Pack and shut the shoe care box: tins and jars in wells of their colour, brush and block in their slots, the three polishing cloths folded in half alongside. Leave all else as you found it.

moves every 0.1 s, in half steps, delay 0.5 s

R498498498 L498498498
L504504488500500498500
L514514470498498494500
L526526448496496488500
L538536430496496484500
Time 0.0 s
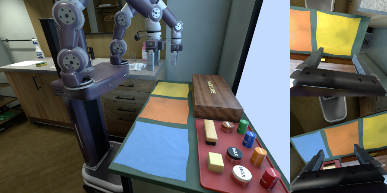C527 R511548421499600500532500595094e453455404 L551561495501600500532500595094e496462490

L544542420496496482500
L546542418494496482500
R496498500 L546542418494496482500
L546542418494496482500
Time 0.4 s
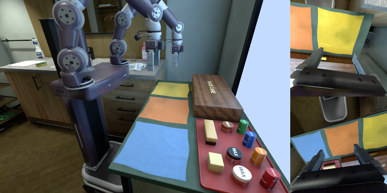C527 R511548421499600500532501595094e454455404 L554563491503600499531500595094e497462489

L540546428494496484500
L534554446494496488500
L524552468496498492500
L514542486
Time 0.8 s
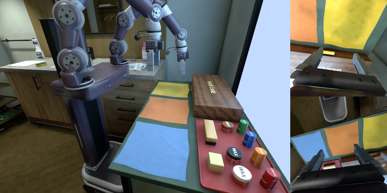C527 R511548421499600500532501595094e454455404 L564572474515599496528499596094e503467482

L506524496
hold
hold
L498498500
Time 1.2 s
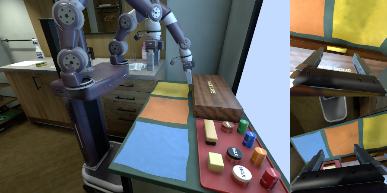C527 R511548421499600500532501595094e453455404 L572583461524597494525500597094e511475475

hold
hold
hold
L496496500
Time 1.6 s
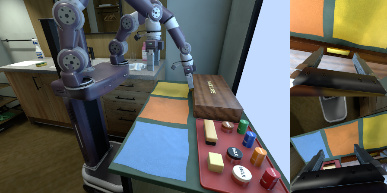C527 R511548421499600500532501595094e453455404 L574588460525597493525500597094e514480473

hold
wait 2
L500506498
L500514498
L502522498
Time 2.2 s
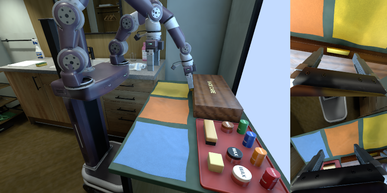C527 R511548421499600500532501595094e453455404 L574588460525597493525500597094e514480473

L502524498500502498500
L500522496
L500516498
L500506498
hold
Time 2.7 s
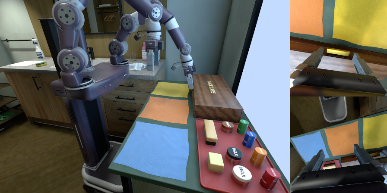C527 R511548421499600500532501595094e453455404 L574589460525597493525500597094e515481473

hold
L500498500
L500498500500500500496
hold
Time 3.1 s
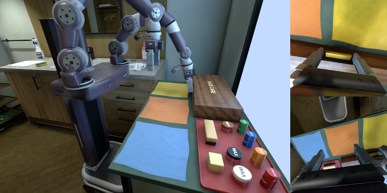C527 R511548421499600500532501595094e453455404 L574594460526596493526500597094e517484473

L500496498500500500496
hold
L500496500500500498496
L500498500
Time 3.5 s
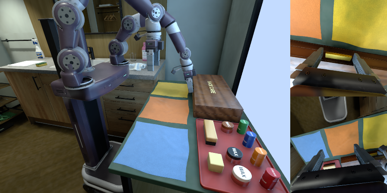C527 R511548421499600500532501595094e453455404 L574595460525597493526500597094e517485473

L500498500500500500496
L500498500500500500500
L500498498500500498496
hold
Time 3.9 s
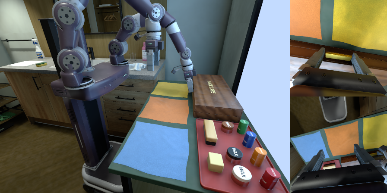C527 R511548421499600500532501595094e453455404 L574595460525597493526500597086e518485473

hold
L500498498500500500500
hold
hold
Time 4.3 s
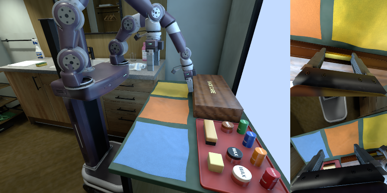C527 R511548421499600500532501595094e453455404 L574595460525597493526500597080e518485473

L500498498500500500510
L500498498500500500508
hold
L500498500500500498500
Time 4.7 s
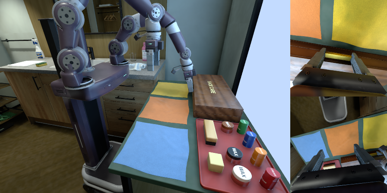C527 R511548421499600500532501595094e453455404 L574595460525597493526500597080e518485473

hold
L502500498
L504504498
hold
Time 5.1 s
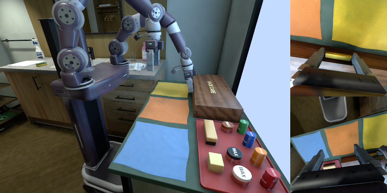C527 R511548421499600500532501595094e453455404 L574595460525597493526500597088e518485472

hold
hold
L504496498500500498495
hold
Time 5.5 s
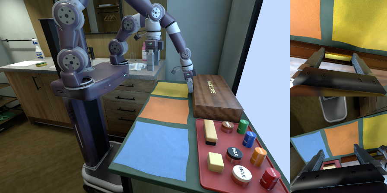C527 R511548421499600500532501595094e453455404 L574595460525597493526500597088e518485472

hold
hold
hold
L504496498500500498495
hold
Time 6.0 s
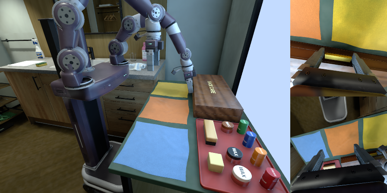C527 R511548421499600500532501595094e454455404 L574596460524597494526500597088e518486472

L504496498500500498495
hold
hold
hold
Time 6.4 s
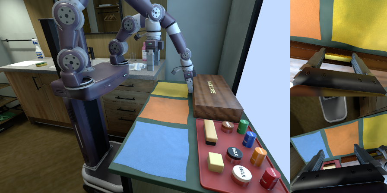C527 R511548421499600500532501595094e453455404 L574596460524597494526500597080e518486472

hold
L506490498
L506484498498500496500
L508474496
L508464496498500494500
L512456496498500492500
L514452494498500490500
L518446494498500490500
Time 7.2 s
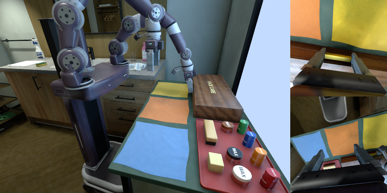C527 R511548421499600500532501595094e454455404 L574596460524597494526500597080e518486472

L522444492498500490500
L526444492496500488500
L528444492496500486500
L530446490496500486500
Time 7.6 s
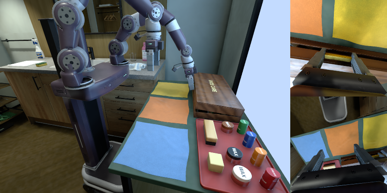C527 R511548421499600500532501595094e453455404 L575590460526596493526500597080e516482473

L532448490496500486500
L534450488496500486500
L534454490496500486500
L536454488496500486500
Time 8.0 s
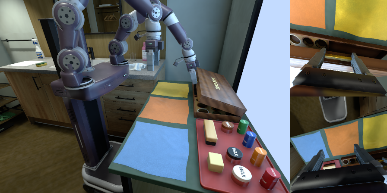C527 R511548421499600500532501595094e454455404 L578581459530595492526500597080e512477474

L538456488496500486500
L534464488496500488500
L528470490498500488500
L518480494498500492500
